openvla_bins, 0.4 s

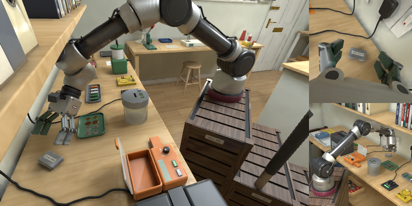R -342 113 503, -32 93 -18, -91 -25 32, 94. Camera 480, 4 -83 -56

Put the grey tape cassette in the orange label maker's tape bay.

125 133 124 130 127 128 214
